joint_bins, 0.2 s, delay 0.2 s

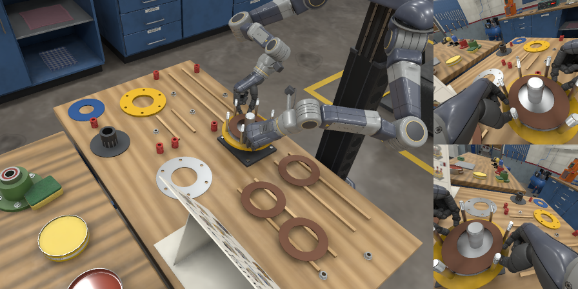R joints 28 59 -90 107 19 -84 104, 497 -17 97, 15 34 -93, 93 -37 2, 6, tips 15 32 125, 15 61 126, 6 44 74, -10 40 66, -20 34 61. L joints 48 58 -74 83 74 -60 6, 558 125 96, -14 -35 -93, -90 43 -3, 6, tips 15 -32 124, 16 -61 125, 6 -44 74, -10 -40 66, -19 -34 60. Torso joints 622. Base. Camera 1117 779 896, -39 -60 -70, -86 51 4

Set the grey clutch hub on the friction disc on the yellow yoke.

126 137 138 133 140 119 126 15 128 128 128 128 128 128 128 128 128 128 128 128 128 128 128 127 136 133 131 132 121 134 13 128 128 128 128 128 128 128 128 128 128 128 128 128 128 128 127 128 128 128
